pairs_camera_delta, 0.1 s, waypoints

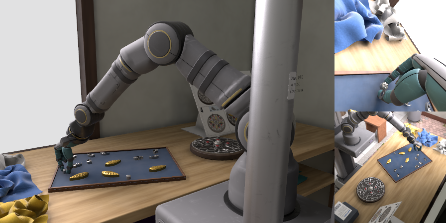R -308 174 882, -2 98 22, -82 -14 56, 8, tips 13 24 104, 13 53 106, 5 37 62. Base. Camera 373, 0 -98 -21

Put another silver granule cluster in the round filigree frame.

position x=+0 y=-1 z=+0 rotation rx=+0.0 ry=+0.5 rz=+0.1 grip=-7 thumb thumb_x=+0 thumb_y=+5 thumb_z=+0 index index_x=+0 index_y=-3 index_z=+0 middle middle_x=+0 middle_y=+0 middle_z=-1 | base forward=+1 left=-1 turn_left=+0.0
